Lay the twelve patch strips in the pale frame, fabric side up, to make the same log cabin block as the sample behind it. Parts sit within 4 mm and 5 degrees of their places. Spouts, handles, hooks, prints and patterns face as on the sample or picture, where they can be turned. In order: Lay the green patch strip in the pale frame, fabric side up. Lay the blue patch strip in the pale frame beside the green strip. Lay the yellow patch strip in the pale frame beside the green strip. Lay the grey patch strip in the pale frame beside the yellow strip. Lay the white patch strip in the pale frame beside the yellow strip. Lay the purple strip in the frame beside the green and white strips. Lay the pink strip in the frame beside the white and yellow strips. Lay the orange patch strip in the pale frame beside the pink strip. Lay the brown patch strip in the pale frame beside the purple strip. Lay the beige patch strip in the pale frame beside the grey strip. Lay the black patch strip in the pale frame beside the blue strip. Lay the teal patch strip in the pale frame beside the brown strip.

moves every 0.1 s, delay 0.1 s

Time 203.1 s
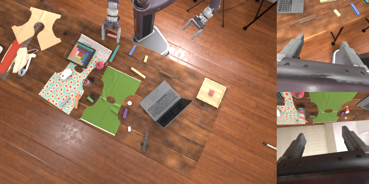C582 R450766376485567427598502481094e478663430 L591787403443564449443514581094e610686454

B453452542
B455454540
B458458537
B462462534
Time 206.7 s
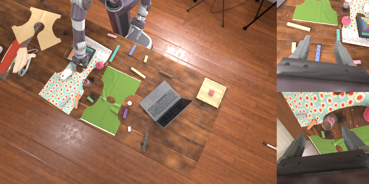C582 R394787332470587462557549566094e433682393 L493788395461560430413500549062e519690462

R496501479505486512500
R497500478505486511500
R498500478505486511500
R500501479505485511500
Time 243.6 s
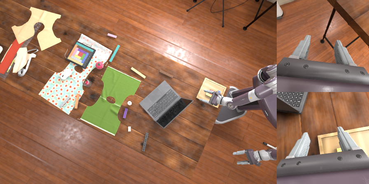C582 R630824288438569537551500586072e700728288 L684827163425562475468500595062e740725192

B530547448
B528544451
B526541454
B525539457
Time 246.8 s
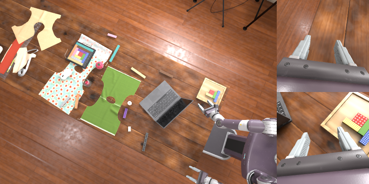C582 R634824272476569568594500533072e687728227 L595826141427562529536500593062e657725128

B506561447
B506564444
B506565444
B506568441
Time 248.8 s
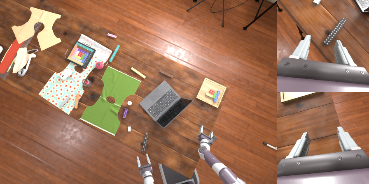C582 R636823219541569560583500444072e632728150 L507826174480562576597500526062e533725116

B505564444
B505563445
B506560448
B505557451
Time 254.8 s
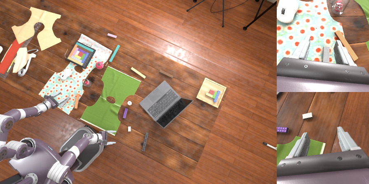C582 R458824207573569498498500400072e398728172 L350826289553562558574500433062e315725235

hold
hold
hold
hold
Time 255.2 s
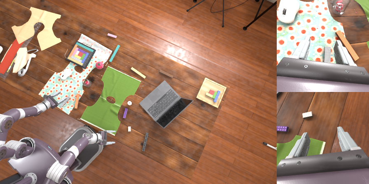C582 R458824206572569498498500400072e397728172 L350826289553562559574500433062e315725236

hold
hold
hold
R510500504 L497498488500499500500
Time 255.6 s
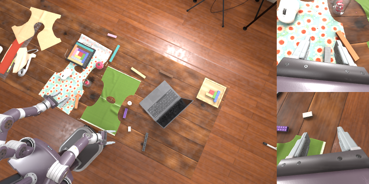C582 R458824206572569498498500400072e397728172 L349826289553562558574500433062e315725236

R521502511500499500500 L495498476500498500500
R531503517 L494499469
R537503520501498500500 L494499468500498500500
R536502519 L495499475
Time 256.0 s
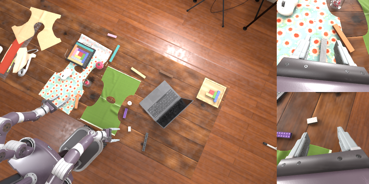C582 R470825213572569499499499400072e405733176 L347826278551562560576500435062e314723230

R532501517501498500500 L497499482
R524500513e510506504 L498499490e498501488
R516500509501498499500 L499500496500500500500
R507499504
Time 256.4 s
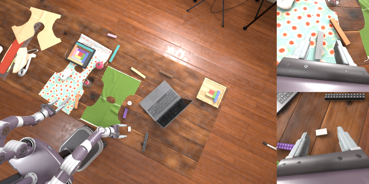C582 R481826219572569501501500400072e411738178 L346826273551562560577500436062e314723226

hold
R500499500500500500500
hold
hold
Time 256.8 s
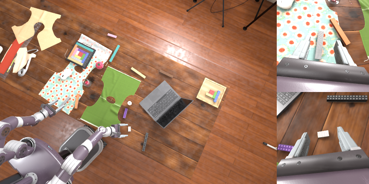C582 R482826219572569501502500400072e411738179 L346826273551562560577500436062e314723226

R505507500500500500480 L501508503500499500473
R510516502 L503517508500498500500
R513522502 L506522510
R513522501 L506521509
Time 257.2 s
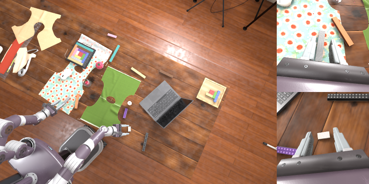C582 R486832220572569501502499400052e414744180 L347833276550562561578500437035e316729231

R510516500 L504516506
R506510499 L503510503
R502504498 L501505501
hold
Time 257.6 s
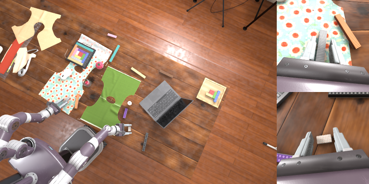C582 R489837220572569501502499400052e416749181 L349838278550562561578500437035e318734234

hold
R500500499501501500460 L500499499500500500465
R500500499500501500460
R500499499500500500460
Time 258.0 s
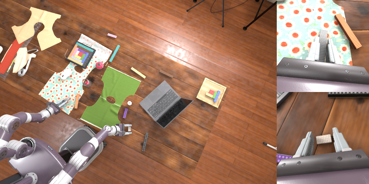C582 R489837220572569500501500400038e417749181 L349838278550562561578500437020e318735234

R499499499500500500490
R499499499500500500490
R499499499500500500490
hold
R500499499
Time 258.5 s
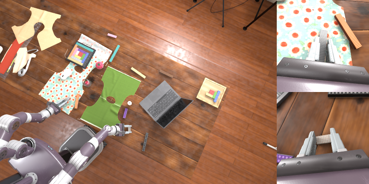C582 R489837220572569500501500400038e416749181 L349838278550562561578500437020e318734234

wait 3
R499485500500498500500 L500487499499499501500e498487485
R497472501500495501500e499487497 L502476499497499503500e499475477
R494470501500490502500 L505477498492498507500
R491476503500485504500 L507483498487497510500
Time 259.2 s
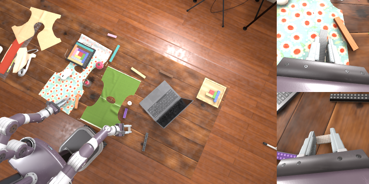C582 R488830221572569504506499400038e415742178 L350832278547565559579500438020e318726227

R490484505500482504500 L510487498485496511500
R489491506500481504500 L511490498486495511500
R489494505499481504500 L513490496487494509500
R489496505499481503500 L515490494488493507500
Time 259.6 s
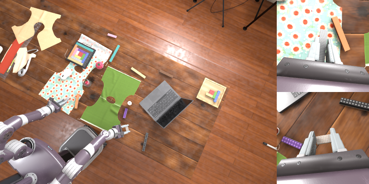C582 R484824223565573522533499406038e414734172 L354827277531583546583500444020e323717222

R488498505500481503500 L514492494493494505500
R488499504500482502500e501497494 L511494494498495502500e496514479
R488499504500481502500e502496497 L508496494500495500500e501505490
R488499505500481501500e505497496 L508497496501495500500e505500498
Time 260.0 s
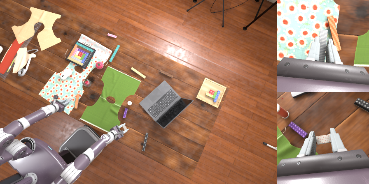C582 R479824226554575538558500418038e414732168 L360824275523588541587500451020e322721214

R488500505500481500500e502497497 L510498497501495499500e506499498
R486500505501479500500 L511498496502494499500
R487499504504479499500e477547463 L512497494503493499500e506503494
R482495504506476498500e485529472 L514496492503493498500e509500497
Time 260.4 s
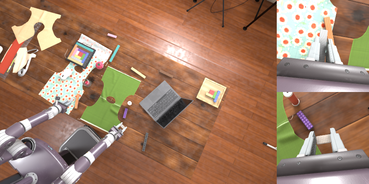C582 R476825228544576548575498434038e410740160 L365824274520587545591501459020e324722212

R484495506507479497500e499507489 L517498492505491497500e510505496
R490498505506484498500e504503494 L521499492507489497500e513508492
R494499503504489498500 L525498491510488497500
R495499502503493499500e499504497 L526498489511487497500e518516489
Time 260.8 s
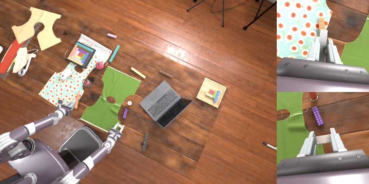C582 R470824230530571564591500458038e409743156 L373823270515582555596501472020e329725209

R497498500502496499500 L526497488513487497500e526513492
L524499489513487497500e532512494
Re501500500 L522500491512488498500e532514494
L519500492511490498500
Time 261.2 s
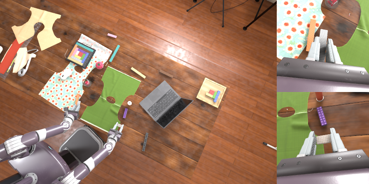C582 R469823230528569567593499462038e409744155 L384823265505570571600501492020e342731206

L513500493509493499500
L508500495506495500500
L503500497
hold
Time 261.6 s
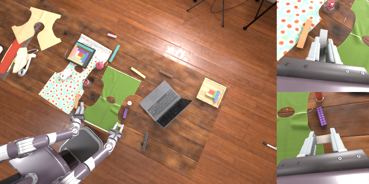C582 R469823230528569567593499462038e409744155 L390823263498562579600500502020e348736204

hold
L499499500
hold
B500496501
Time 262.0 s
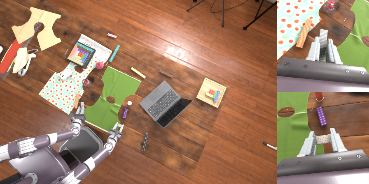C582 R469823230528569567593499462038e409744155 L390823263498562579600500502020e348736204

B501490504
B502483507
B504476510
B504469512
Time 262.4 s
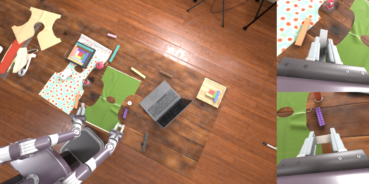C582 R472823229527569567593499464038e415744153 L393823260497562578600500504020e352736200

B505463514
B506457517
B507452519
R500499499 B507447521
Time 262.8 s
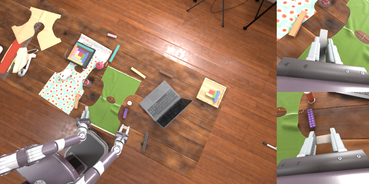C582 R483823225523569569595499469038e430744146 L403823253493562578600500509020e365736190

B508442523
B509438525
B510435525
B510432526
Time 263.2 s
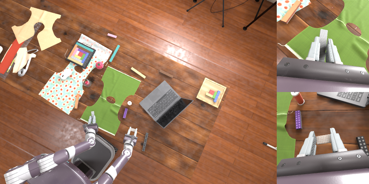C582 R500823221518569570597499476038e452744138 L417823242487562578599500516020e384736178

B510430528
B511429529
B511430528
B511428528
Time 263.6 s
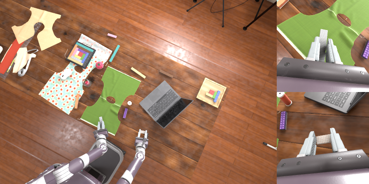C582 R519823218512569572599499484038e478744131 L435823232481562576597500524020e407736165

B510430527
B510430527
B510433527
B509438525
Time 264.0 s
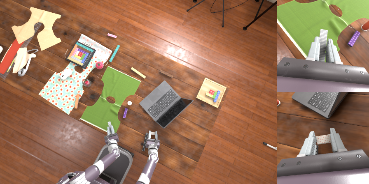C582 R538823216506569572600500492038e504744127 L453823223474562574595501532020e430736154

B508440524
B508444522
B507450520
B506455517
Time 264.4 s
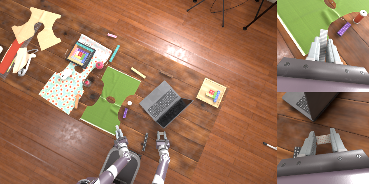C582 R553823216501569573600500499038e525744124 L468823217469562573592501539020e450736146

L497500500 B506460515
B505467513
B503474511
B502480508
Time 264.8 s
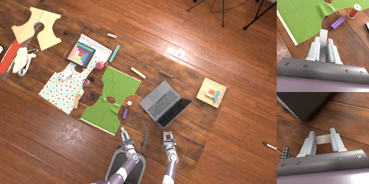C582 R562823216498569573600500503038e536744124 L476823214467562571591501542020e460736143

B502487505
B501494503
B500496502
B500493502
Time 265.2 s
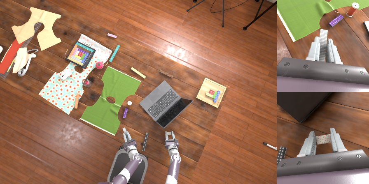C582 R564823216497569573600500504038e541744123 L479823213466562571590500543020e465736142

B501487505
B501480507
B501474510
B502468512
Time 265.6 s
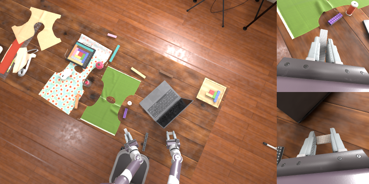C582 R569823216496569572600499506038e548744123 L484823211464562570589500545020e472736139

B502462514
B502457516
B503452518
B503448520
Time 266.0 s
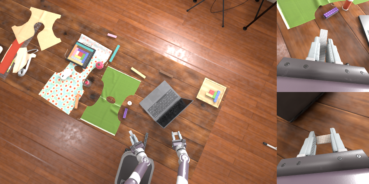C582 R580823216492569572599499511038e564744121 L495823207461562568587500549020e487736134

B503444521
B504440522
B504436524
B504434525
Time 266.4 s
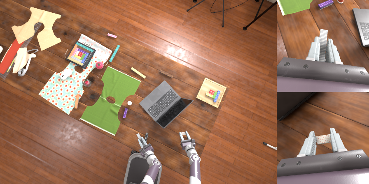C582 R596823216488569571598499518038e587744121 L512823201456562565583500555020e509736129

B505432526
B505429527
B505427527
B505427528
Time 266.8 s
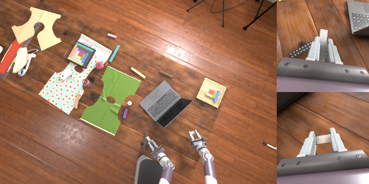C582 R615823218482569570597499526038e613744123 L532823197451562562579500562020e535736124

B505428527
B504427527
B504429527
B505430527
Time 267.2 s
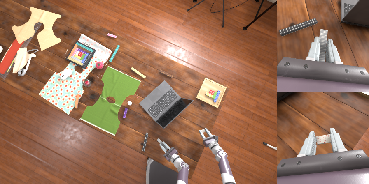C582 R632823221477569569594499533038e633744125 L551823194447562558574500567020e555736122

B505432526
B504433525
B504436524
B504440523
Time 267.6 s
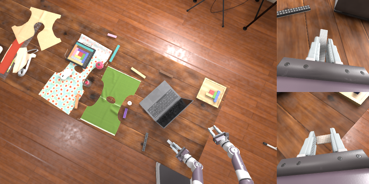C582 R652823226471569566591500541038e664744132 L574823192442562553568500574020e587736121

B503443521
B503447520
B503452518
B503457516
